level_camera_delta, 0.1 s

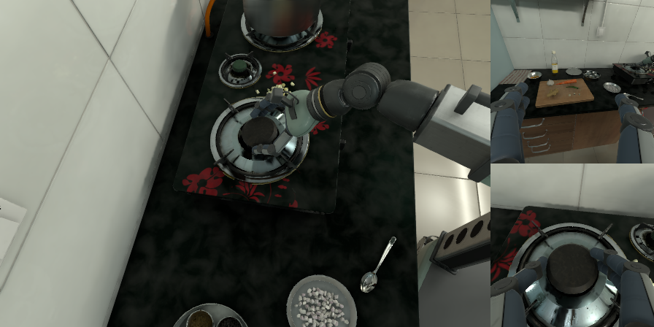R -26 591 362, -73 67 12, 7 -9 99, 67, tips 0 -45 146, 12 34 146, -12 44 147. L 407 404 -462, -91 25 32, 34 0 94, 126, tips 0 75 145, 12 -74 147, -12 -74 147. Camera 728, -8 90 43, 100 9 0

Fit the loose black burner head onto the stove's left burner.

R495506503500500502485t500504500i500501500m500492499 L500500500
